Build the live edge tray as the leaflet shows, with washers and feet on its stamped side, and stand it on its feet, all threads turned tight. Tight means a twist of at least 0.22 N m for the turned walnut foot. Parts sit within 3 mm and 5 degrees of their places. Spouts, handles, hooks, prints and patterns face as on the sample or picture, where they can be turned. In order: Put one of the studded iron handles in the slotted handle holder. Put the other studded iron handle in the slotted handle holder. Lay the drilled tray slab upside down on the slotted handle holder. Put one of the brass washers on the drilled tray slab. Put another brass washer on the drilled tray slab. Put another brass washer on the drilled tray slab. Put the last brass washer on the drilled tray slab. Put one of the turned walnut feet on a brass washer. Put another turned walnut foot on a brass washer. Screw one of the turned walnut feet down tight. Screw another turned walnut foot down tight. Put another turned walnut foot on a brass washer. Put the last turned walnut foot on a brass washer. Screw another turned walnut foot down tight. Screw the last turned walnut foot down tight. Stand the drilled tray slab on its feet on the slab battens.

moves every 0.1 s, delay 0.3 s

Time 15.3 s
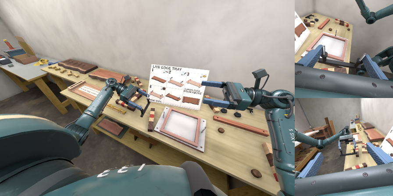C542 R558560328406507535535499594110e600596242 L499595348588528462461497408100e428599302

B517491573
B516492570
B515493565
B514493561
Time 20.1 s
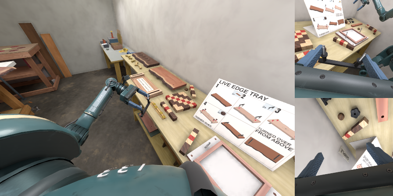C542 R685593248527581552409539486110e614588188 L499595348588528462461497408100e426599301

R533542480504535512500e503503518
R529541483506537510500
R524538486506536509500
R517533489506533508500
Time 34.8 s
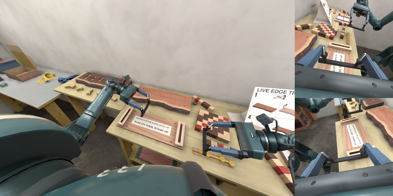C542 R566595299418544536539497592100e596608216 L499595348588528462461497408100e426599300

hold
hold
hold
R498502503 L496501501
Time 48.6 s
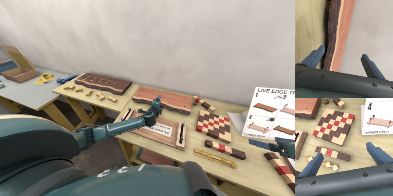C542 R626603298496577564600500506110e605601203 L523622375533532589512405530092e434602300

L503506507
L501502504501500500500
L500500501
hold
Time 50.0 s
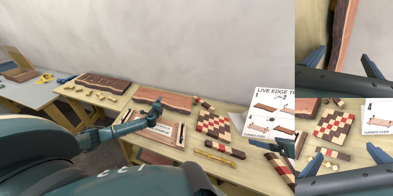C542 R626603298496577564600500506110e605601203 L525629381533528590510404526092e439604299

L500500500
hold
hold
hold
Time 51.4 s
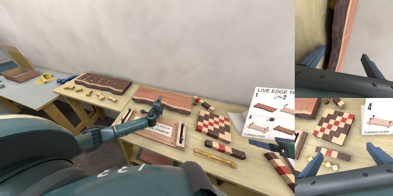C542 R626603298496577564600500506110e605601203 L527630384534524591508403523092e441604299

L506498514507500497500
L506498514506500498500
L505498514505500498500
L505498514505500498500
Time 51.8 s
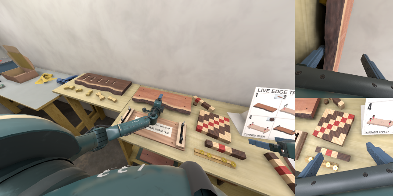C542 R626603298496577564600500506110e605601203 L529629391535515592505401514092e447604300

L504499511504500499500
L503499508
L501499504501500500500
hold
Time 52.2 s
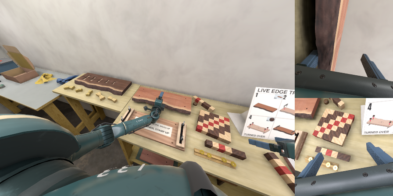C542 R626603298496577564600500506110e605601203 L532628397535507593502400506092e454603302

hold
L500500500500500500460
L500500500500500500460
L500499500500500500460
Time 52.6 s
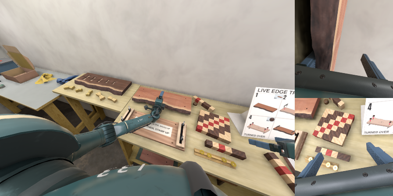C542 R626603298496577564600500506110e605601203 L532628398535505593502400505092e456602303

L501497500500500500460
L501498500500500500460
L501496500501500500460
L501496500501500500460
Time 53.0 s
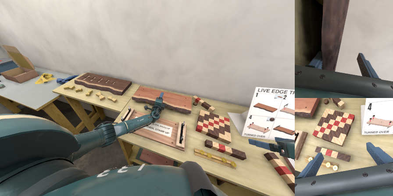C542 R626603298496577564600500506110e605601203 L532629398535505593501400505067e456602303

L500497500501500500460
L500497500501500500464
hold
hold
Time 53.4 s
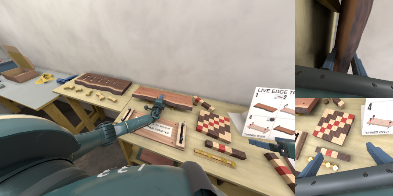C542 R626603298496577564600500506110e605601203 L532629398535506593502400505031e456602303

hold
hold
hold
L500492499
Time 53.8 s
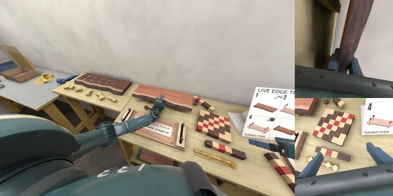C542 R626603298496577564600500506110e605601203 L532629398535506593502400506022e456602303

L500487499
L499479498502500500500
L499470496503500502500
L498461495505501505500
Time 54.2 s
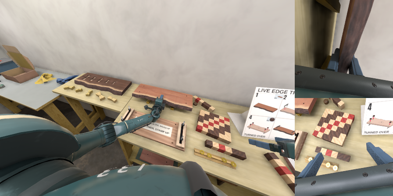C542 R626603298496577564600500506110e605601203 L532628398535507593502400506022e456602303

L498456492506501508500
L496454490508501512500e480491510
L496453488509501514500e480487512
L496455487509501515500e481487512
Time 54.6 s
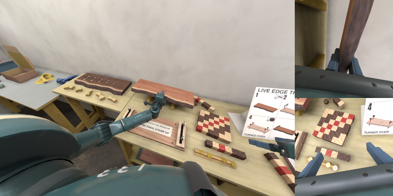C542 R625603298496577564600500506110e605601203 L531615397535507593509400504022e451601304

L496458486509501516500
L496460486509502516500
L495461487509502515500
L495463487510501516500
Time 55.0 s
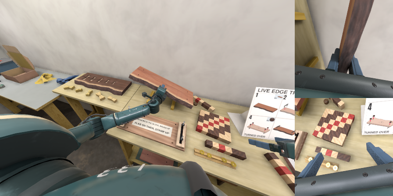C542 R625603298496577564600500506110e605601203 L529597391535507594532406495022e442596308

L495465487510500516500
L495467487509501516500
L495469487509501515500
L495472487510501515500
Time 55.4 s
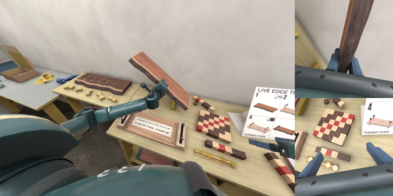C542 R626603298496577564600500506110e605601203 L527583385535506593556419484022e436590313

L495477487510501516500e493484508
L495482487509501516500
L495487487509500516500
L495491487509500515500
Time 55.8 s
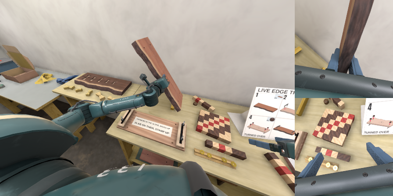C542 R626603298496577564600500506110e605601203 L525572379536506593575439475022e432583317

L495494487509501515500
L495496487508501516500
L495496487508501516500
L495496486508501516500
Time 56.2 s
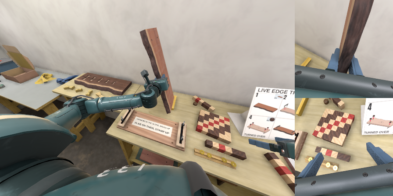C542 R626603298496577564600500506110e605601203 L523569373535505593588464469022e429578320

L495497486509500516500
L495496486509500516500
L495496487508501515500
L495497487508501516500
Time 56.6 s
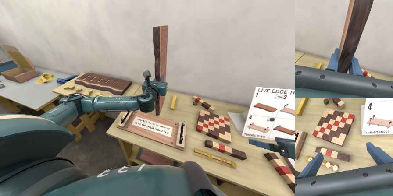C542 R626603298496577564600500506110e605601203 L520568367535505593593493465022e426575320

L495497487508500516500
L495497486508501515500
L495497486508501515500
L495499486508500516500e498494502
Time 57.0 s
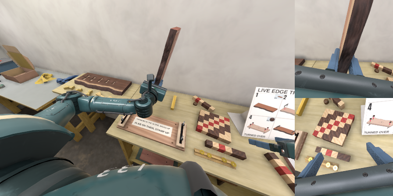C542 R626603298496577564600500506110e605601203 L518568362535504593591521465022e424572321

L495501486508500516500e499494502
L495505487509501516500e498497500
L495509487509501516500e498500499
L495515486508500516500e500503499
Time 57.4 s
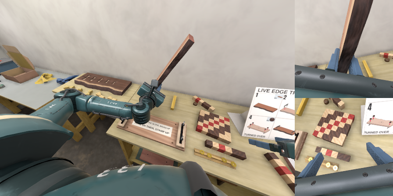C542 R626603298496577564600500506110e605602203 L516569355535504594581548467022e423570322

L495519486508500516500
L495523486508500516500
L495525486508500516500
L495527486508500516500
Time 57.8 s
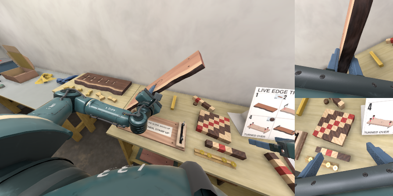C542 R626603298496577564600500506110e605601203 L514575350535502593565571474022e423569321

L495528486508500516500
L495529486508500516500
L495530486508500516500
L495532486508501516500e507511496
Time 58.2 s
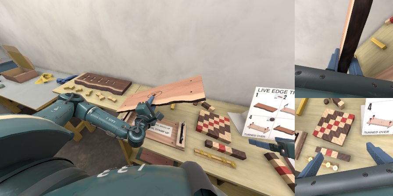C542 R626603298496577564600500506110e605601203 L511588344535502594543588482022e423573320

L495532486508500515500e508511497
L496529488507500514500
L496525490506500512500
L497517492505500508500
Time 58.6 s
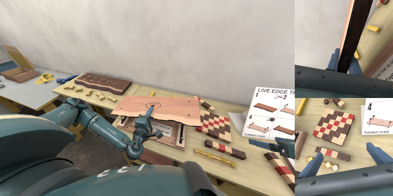C542 R626603298496577564600500506110e605601203 L509604338536502593518598491022e425578318

L498510495504500504500
L500503498503501501500
hold
hold
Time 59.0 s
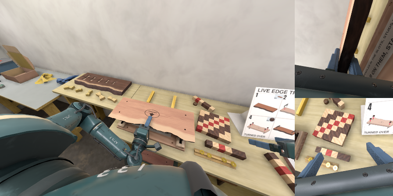C542 R626603298496577564600500506110e605601203 L508614334535502594501600498022e428583316

hold
hold
hold
L500496499
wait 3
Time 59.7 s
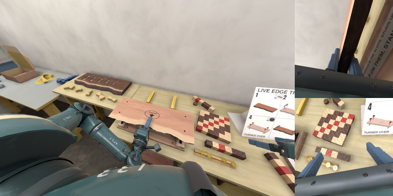C542 R626603298496577564600500506110e605601203 L508615334536501593500600498022e428583316

L501499500
L501501500
L501503499502501499500
L500504499502502498500
L500503499
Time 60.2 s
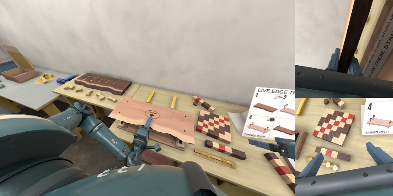C542 R626603298496577564600500506110e605601203 L508615334536501593500600498022e428583316

L500502500502501499500
hold
hold
hold
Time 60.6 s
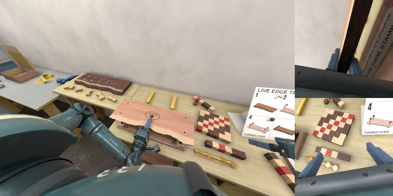C542 R626603298496577564600500506110e605601203 L508618333537501593502600499022e428584315

hold
L500499499
L499501499
L499502500
L500503500
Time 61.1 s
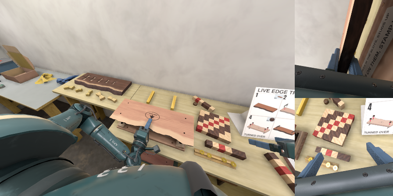C542 R626603298496577564600500506110e605601203 L508618333538501592502600499022e428584315

L500503500503500499500
L500502499
L500503499
L500503500
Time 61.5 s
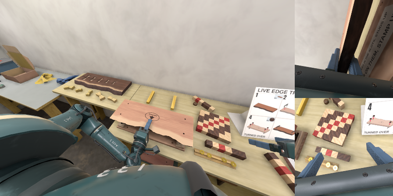C542 R626603298496577564600500506110e605601203 L508620333538501592502600499022e428585315

L500503500
L500502500
L500503500
L500502500
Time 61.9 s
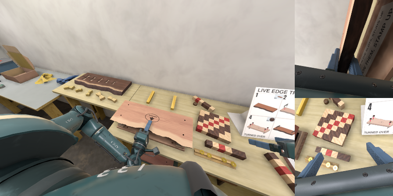C542 R626603298496577564600500506110e605601203 L508623333538500592502600499022e429586314

L500502499
L500503499
L500503499
L500502500
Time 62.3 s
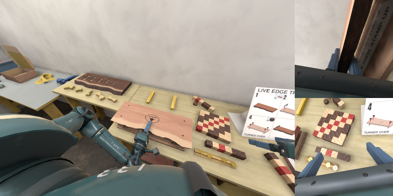C542 R626603298496577564600500506110e605601203 L508625333538500593502600499022e429587314

L500502500
L500502500
hold
hold
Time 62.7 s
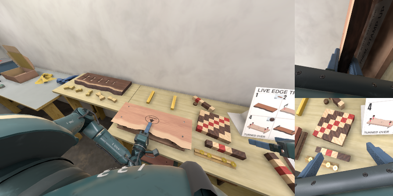C542 R626603298496577564600500506110e605601203 L508628333538500593502600499022e430588313

hold
L500499500500500500528
L499498499
L497498496501502500500e497496503
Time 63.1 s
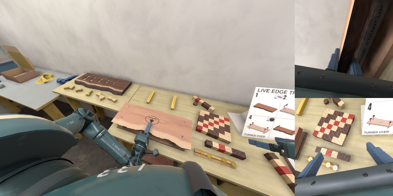C542 R626603298496577564600500506110e605601203 L508628334538500593502600500022e430589313

L492501492500506500500e491493502
L486501487500510500500
L482501482500514500500e470487496
L479500479500517500500e462485492
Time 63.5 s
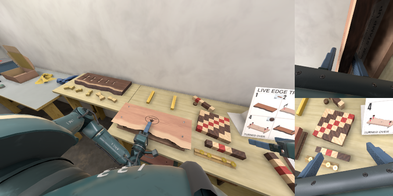C542 R625603298496577564600500506110e605601203 L507627333540500592502600499044e430588314

L478500478500518500500e460483488
L477500477499518500500e460482484
L477499477499517500500e460481481
L478493482500516500500e462477480
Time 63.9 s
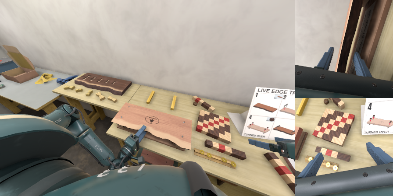C542 R626603298496577564600500506110e605601203 L499628325559500580502600499050e417582312

L480484489500513500500e464472480
L482473496500510500500e466466480
L484465502500508500500e469461480
L485461506500507499500
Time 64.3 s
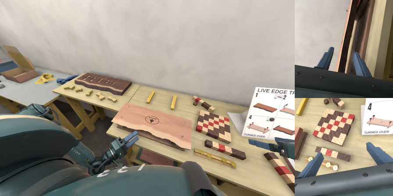C542 R626603298496577564600500506110e605602203 L489625316577500563501600498050e400573304

L485460507500506499500
L485462507500506500500
L486465506500505500500
L490474504500504499500
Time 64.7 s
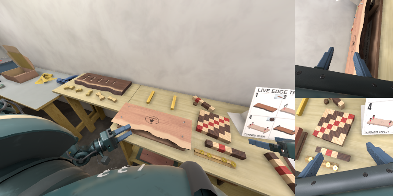C542 R626603298496577564600500506110e605601203 L481610317584500553501600498050e386556295

L494483503500503499500
L497491502
hold
hold
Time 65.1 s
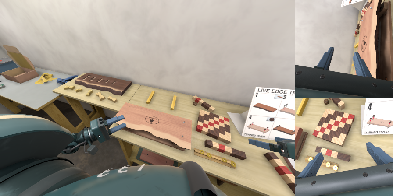C542 R626603298496577564600500506110e605601203 L476597319588500547501600498050e378542282

hold
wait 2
L499501501
hold
hold
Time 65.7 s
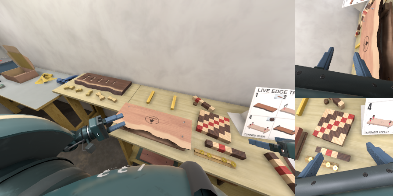C542 R626603298496577564600500506110e605601203 L476595320588500547501600498050e377540279

hold
L501500500
L504502500498501500500
L508504499495503500500
L514506499492505500500
L520509498488507501500
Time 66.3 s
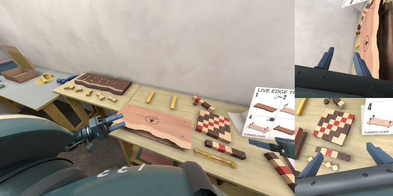C542 R626603298496577564600500506110e605601203 L476595320588500547501600498050e377541280

L524512497485509501500
L527513495482509502500
L530514495480509504500
L532514495478509506500
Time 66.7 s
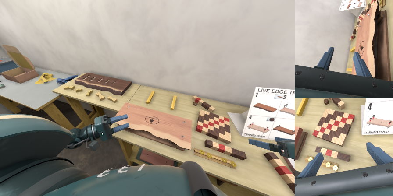C542 R626603298496577564600500506110e605601203 L482598319592506540500599486050e378543283

L533514495477507508500
L533513495476505509500e515516522
L532512495475503510500e517518520
L530511497475499512500e519520521
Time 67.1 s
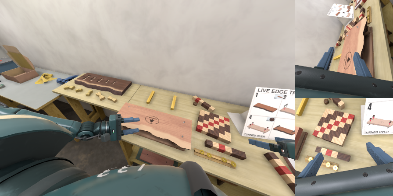C542 R626603298496577564600500506110e605601203 L495604317595521522490590457050e383549292

L528507499477496513500e521518521
L525505500478494514500
L523501503479491514500
L520498504481487513500
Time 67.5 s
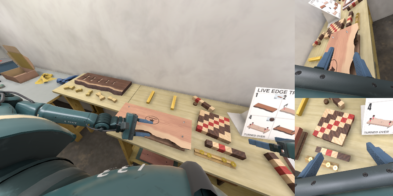C542 R626603298496577564600500506110e605601203 L509609315591541507476566429050e390557301

L517496506483485512500
L514493507485484511500e524515513
L512491507487483510500e524516511
L509491506488482509500e523513510
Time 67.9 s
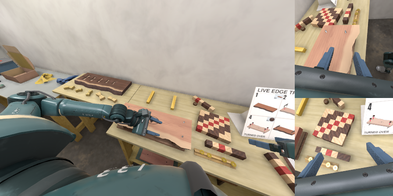C542 R625603298496577564600500506110e605601203 L519610315580560502477535409050e401563310

L507490506490483507500e521509509
L506490506492485505500e518508507
L504491505493487504500e515508505
L502493504494489503500e512507503
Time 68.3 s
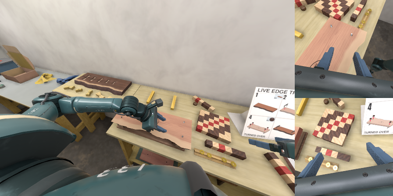C542 R626603298496577564600500506110e605601203 L524606318569572507497512401050e411570316

L501495503496492502500
L501496502498495501500
hold
hold
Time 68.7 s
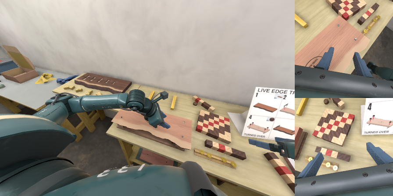C542 R626603298496577564600500506110e605601203 L526602321562578512517501402050e418573318

R499504498499497500500 L506500497500500501500
R497508495498494499460 L514500493500500502494
R496516491497490499460 L525501488500500503500
R494524487496486499460 L535502484500500503489
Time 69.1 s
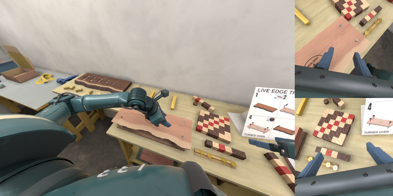C542 R626603298496577564600500506110e605601203 L526601321560579513522500402050e420573319

R492532483496482499460 L544503480500500503500
R490536481496480499460e496499485 L550505477500500503500
R491533481496481499460e497499489 L552509476500500503500
R492527485497484499464e499499492 L551514476499500503500
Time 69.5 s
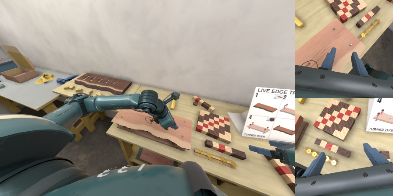C542 R624610294488580559598499521091e605601199 L537602316557581513522500402037e434576322

R494519489497488499500e501498495 L549520477499500502500
R497511493498492500500 L545526479500500502500
L540534481500500502500
R500501499500499500500 L533540484500500502500
